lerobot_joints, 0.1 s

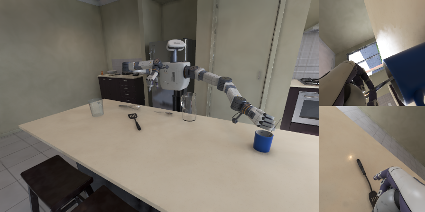R joints 101 18 -82 119 68 -101 97, 451 18 1111, 0 0 -100, 100 0 0, 72, tips 15 -12 123, 16 105 124, 6 44 75, -10 40 69, -22 38 63. L joints 63 65 -70 45 5 -33 9, 595 847 1010, -5 95 -31, -100 -6 -1, 0, tips 18 -35 107, 19 -52 107, 6 -43 68, -10 -41 60, -22 -41 54. Torso joints 708. Base. Camera 1453 730 1373, -79 -52 -32, -54 84 -4
{"right_j1.pos": 101.0, "right_j2.pos": 18.2, "right_j3.pos": -82.1, "right_j4.pos": 118.7, "right_j5.pos": 67.7, "right_j6.pos": -100.9, "right_j7.pos": 96.7, "right_grip.pos": 75, "right_thumb_x.pos": 15.1, "right_thumb_y.pos": -12.2, "right_thumb_z.pos": 123.0, "right_index_x.pos": 15.5, "right_index_y.pos": 105.2, "right_index_z.pos": 123.9, "right_middle_x.pos": 6.1, "right_middle_y.pos": 43.8, "right_middle_z.pos": 75.4, "right_ring_x.pos": -10.5, "right_ring_y.pos": 40.0, "right_ring_z.pos": 68.5, "right_little_x.pos": -21.6, "right_little_y.pos": 38.1, "right_little_z.pos": 63.1, "left_j1.pos": 63.4, "left_j2.pos": 65.1, "left_j3.pos": -69.5, "left_j4.pos": 45.0, "left_j5.pos": 4.7, "left_j6.pos": -32.7, "left_j7.pos": 8.8, "left_grip.pos": 0, "left_thumb_x.pos": 18.0, "left_thumb_y.pos": -35.1, "left_thumb_z.pos": 106.6, "left_index_x.pos": 19.1, "left_index_y.pos": -52.5, "left_index_z.pos": 107.5, "left_middle_x.pos": 6.5, "left_middle_y.pos": -43.4, "left_middle_z.pos": 68.2, "left_ring_x.pos": -10.4, "left_ring_y.pos": -41.1, "left_ring_z.pos": 60.1, "left_little_x.pos": -21.8, "left_little_y.pos": -40.5, "left_little_z.pos": 54.3, "t1.pos": 708.5, "forward.pos": 0.0, "left.pos": 0.0, "turn_left.pos": 0.0}

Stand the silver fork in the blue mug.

{"right_j1.pos": 101.1, "right_j2.pos": 18.7, "right_j3.pos": -81.9, "right_j4.pos": 118.9, "right_j5.pos": 68.0, "right_j6.pos": -100.9, "right_j7.pos": 96.4, "right_grip.pos": 72, "right_thumb_x.pos": 15.0, "right_thumb_y.pos": -6.6, "right_thumb_z.pos": 123.5, "right_index_x.pos": 15.5, "right_index_y.pos": 100.0, "right_index_z.pos": 124.4, "right_middle_x.pos": 6.4, "right_middle_y.pos": 43.7, "right_middle_z.pos": 74.5, "right_ring_x.pos": -9.5, "right_ring_y.pos": 40.1, "right_ring_z.pos": 67.1, "right_little_x.pos": -21.3, "right_little_y.pos": 38.4, "right_little_z.pos": 60.0, "left_j1.pos": 63.4, "left_j2.pos": 65.2, "left_j3.pos": -69.5, "left_j4.pos": 45.1, "left_j5.pos": 4.7, "left_j6.pos": -32.7, "left_j7.pos": 8.8, "left_grip.pos": 0, "left_thumb_x.pos": 18.3, "left_thumb_y.pos": -39.1, "left_thumb_z.pos": 104.5, "left_index_x.pos": 19.2, "left_index_y.pos": -50.8, "left_index_z.pos": 107.1, "left_middle_x.pos": 6.4, "left_middle_y.pos": -43.4, "left_middle_z.pos": 68.4, "left_ring_x.pos": -10.1, "left_ring_y.pos": -41.1, "left_ring_z.pos": 59.6, "left_little_x.pos": -21.4, "left_little_y.pos": -40.4, "left_little_z.pos": 54.3, "t1.pos": 708.5, "forward.pos": 0.0, "left.pos": -0.2, "turn_left.pos": 0.0}
